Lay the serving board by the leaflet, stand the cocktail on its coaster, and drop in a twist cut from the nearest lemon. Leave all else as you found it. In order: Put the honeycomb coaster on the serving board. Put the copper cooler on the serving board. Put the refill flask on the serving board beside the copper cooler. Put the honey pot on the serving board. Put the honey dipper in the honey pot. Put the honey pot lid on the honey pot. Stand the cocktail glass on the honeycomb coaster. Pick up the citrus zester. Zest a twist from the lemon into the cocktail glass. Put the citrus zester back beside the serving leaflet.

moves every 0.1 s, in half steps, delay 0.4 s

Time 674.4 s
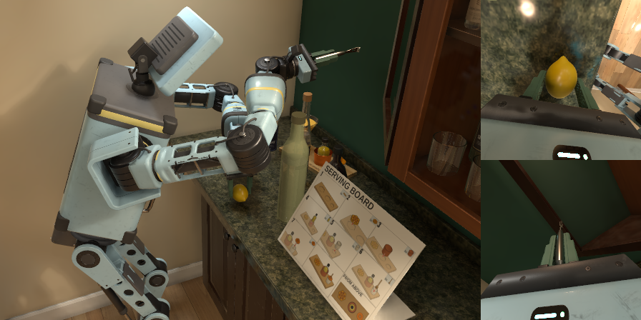C532 R571621599594484530534541415013e505655512 L500750601500600500404500471056e486690677

L483410562506490530500e484436537
L488414553503480527500e481436533
L492418544500472522500e476432534
L495430536500468517500e478448530
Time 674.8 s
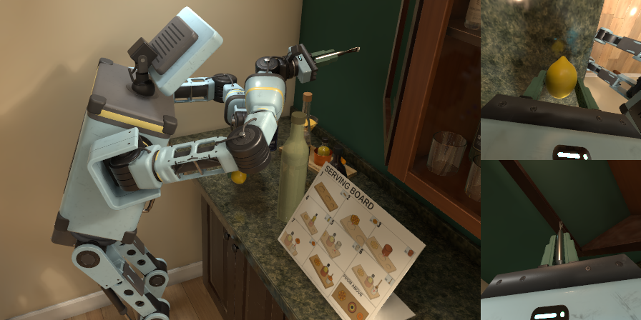C532 R571621599594484530534541415013e505655512 L498733612485599507404487476055e484680683

L501436530501466513500e479462526
L503444525501464509500
L505450519501464509500
L507454520501464509500
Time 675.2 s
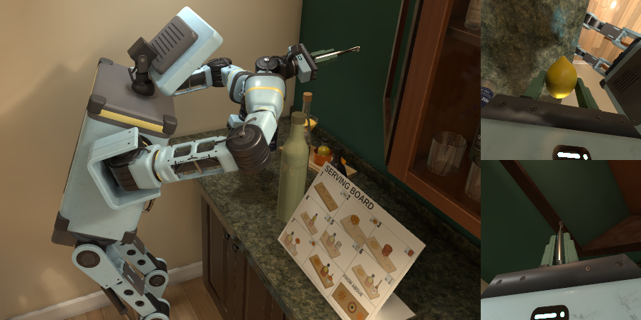C532 R571622599594484530534541415013e505655512 L495715622466594504413470460055e479667690

L512456520502464507500
L514458518502464507500
R499502502498500499500 L515460516500464506500
R495508509492498499500 L519462518500464506500
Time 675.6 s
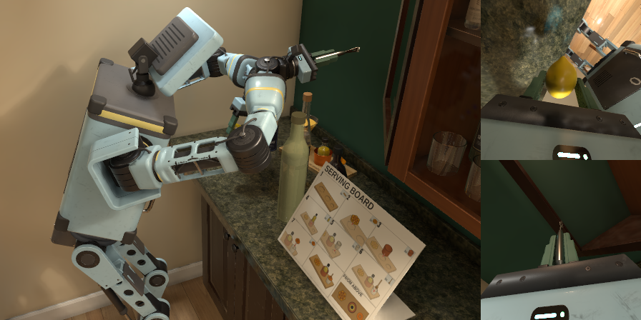C532 R571621599594484530534541415013e505655512 L496703628460591495429465438055e476662695

R488516521486496497500 L521462517500464506500
R482524531479494494500 L523464517500464506500
R477532538473492492500 L529466520500464506500
R471534542471490491500 L533466519500464506500
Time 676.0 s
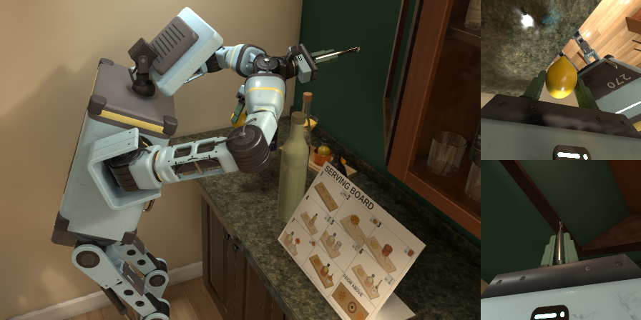C532 R571622600594484530534540415013e505655512 L499694631458589484451463421055e472659698

R468538545469490492500 L538466519498464506500e493482502
R468540544468490490500 L545468522496464505500
R468540544466490487500 L552470526497464503500
R468538544466492487500 L560474529495464502500
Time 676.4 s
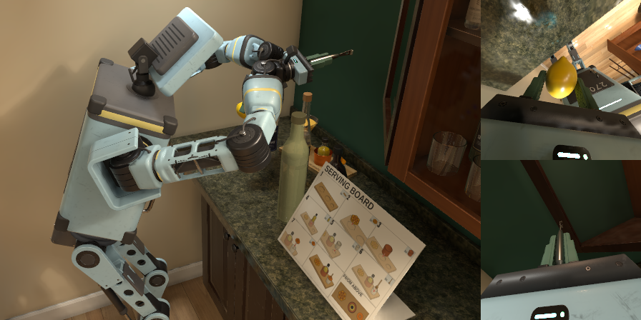C532 R567627607592485537540523411013e505654513 L505687635460588473476461411055e470656700

R468536545468492488500 L568476530494464500500
R470538544468492488500 L572482536493466495500
R474540546466492487500 L577488540494466493500
R475542548466494489500 L581496546494466489500
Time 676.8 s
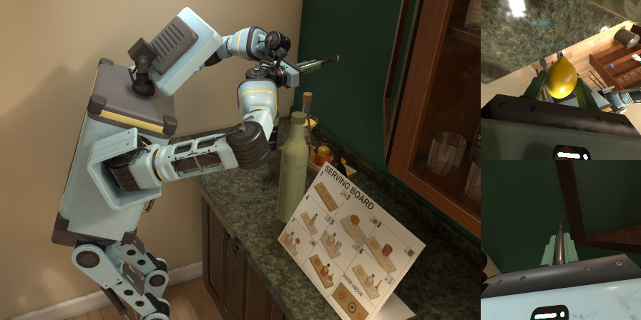C532 R560636617587489547547497412013e505653516 L515680640467586461502459409055e470654699

R480542548468496490500 L581502550495466485500
R481546550468494490500 L581508557494466483500
R482548553468494490500 L582514561495468479500
R483552556466492489500 L579520567498470478500
